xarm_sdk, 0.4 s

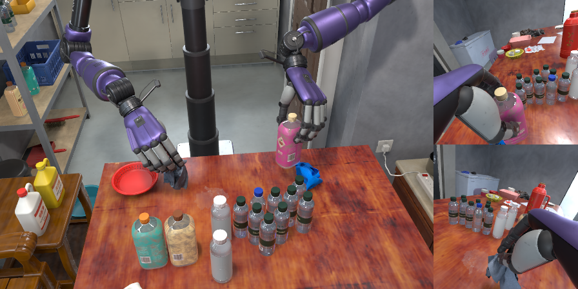R 607 -103 169, 11 44 -89, 94 24 23, 0, tips 28 74 216, 37 96 221, 7 93 218, -21 85 211, -48 91 191. L 574 336 243, 28 -29 -91, -86 -51 -10, 67, tips 26 -36 217, 37 -129 220, 7 -128 219, -21 -122 213, -49 -126 191. Camera 1725 23 1132, -78 2 -63, 6 100 -4
right.set_servo_cartesian([607.3, -102.8, 168.8, 165.5, -22.8, 110.0])
right.set_gripper_position(0)
right.move_thumb(27.5, 74.3, 216.1)
right.move_index(36.8, 96.4, 220.7)
right.move_middle(6.8, 92.5, 218.5)
right.move_ring(-21.2, 85.4, 211.2)
right.move_little(-48.4, 91.5, 191.3)
left.set_servo_cartesian([573.9, 336.4, 243.0, -173.5, -23.0, -62.0])
left.set_gripper_position(337)
left.move_thumb(26.2, -35.9, 217.4)
left.move_index(36.9, -129.2, 219.6)
left.move_middle(7.4, -128.4, 219.2)
left.move_ring(-21.4, -122.4, 212.7)
left.move_little(-48.5, -126.2, 191.0)

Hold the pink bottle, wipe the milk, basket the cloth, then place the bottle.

right.set_servo_cartesian([607.3, -113.7, 172.0, 166.2, -22.8, 110.0])
right.move_thumb(29.7, 100.2, 205.2)
right.move_index(35.1, 75.4, 212.7)
right.move_middle(7.9, 86.1, 215.6)
right.move_ring(-21.3, 85.5, 211.3)
right.move_little(-48.4, 92.3, 191.3)
left.set_servo_cartesian([573.8, 336.8, 242.9, -173.5, -23.0, -61.9])
left.set_gripper_position(262)
left.move_thumb(28.0, -64.9, 211.4)
left.move_index(36.6, -110.2, 215.5)
left.move_middle(7.1, -118.5, 216.3)
left.move_little(-48.5, -126.1, 191.0)
